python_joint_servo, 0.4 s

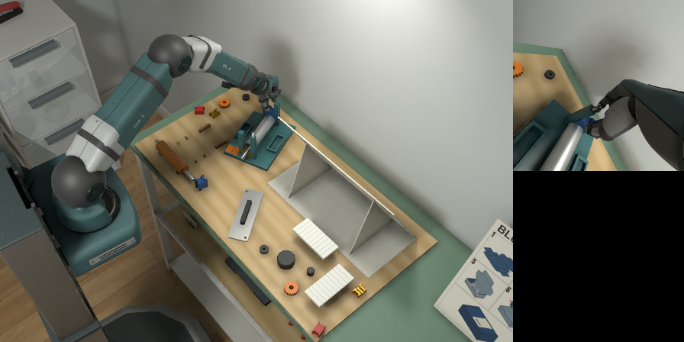R joints -18 60 80 0 -11, 711 221 111, 8 -10 -99, 89 46 3, 16, tips 15 25 124, 15 69 125, 6 43 73. Torso joints 806. Base. Camera -35 -896 1467, 32 53 -78, 84 -55 -2
arm.servo_j([-0.316, 1.050, 1.404, 0.002, -0.200])
arm.gripper.move(0.016)
arm.move_thumb(0.015, 0.025, 0.124)
arm.move_index(0.015, 0.069, 0.125)
arm.move_middle(0.006, 0.043, 0.073)
torso.move(0.806)
base.move(0.000, 0.000, 0.000)

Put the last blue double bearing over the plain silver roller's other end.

arm.servo_j([-0.316, 1.056, 1.399, 0.000, -0.200])
arm.move_index(0.016, 0.069, 0.125)
arm.move_middle(0.006, 0.043, 0.074)
torso.move(0.837)
